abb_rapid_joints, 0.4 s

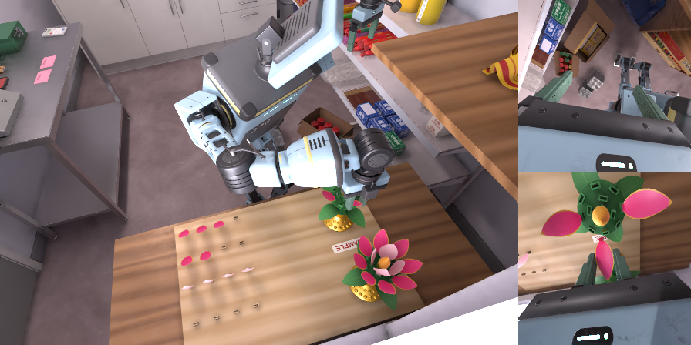R joints 138 18 -91 70 -79 100 -102, 592 -112 211, 7 -5 -100, 44 90 -1, 30. L joints 64 129 11 124 148 -107 33, 213 363 340, 0 0 -100, 0 -100 0, 110. Torso joints 392. Base. Camera 737 -523 890, -49 34 -81, 65 76 -7
T_ROB_R: MoveAbsJ [137.6,18.0,-91.2,69.8,-79.1,100.4,-101.7], vmax, fine, tool0;
T_ROB_R: g_MoveTo 29.9;
T_ROB_L: MoveAbsJ [63.7,129.3,10.6,123.6,147.8,-107.0,33.3], vmax, fine, tool0;
T_ROB_L: g_MoveTo 110.0;
Set_torso [392.5];
Set_base [0.0,0.0,0.0];

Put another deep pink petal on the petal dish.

T_ROB_R: MoveAbsJ [137.1,17.3,-91.3,69.4,-79.6,99.7,-101.6], vmax, fine, tool0;
T_ROB_R: g_MoveTo 27.6;
Set_base [0.0,-0.1,0.0];
